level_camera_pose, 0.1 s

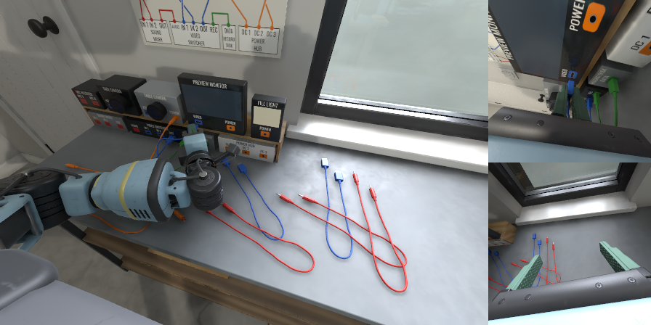R 432 170 155, 10 71 70, 99 1 -15, 110. L -143 328 442, -31 0 95, 0 100 0, 10. Base. Head 17 46. Camera 433, 0 72 70, 100 0 0
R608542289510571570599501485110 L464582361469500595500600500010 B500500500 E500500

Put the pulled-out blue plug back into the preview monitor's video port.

L465583361469500595500600500000
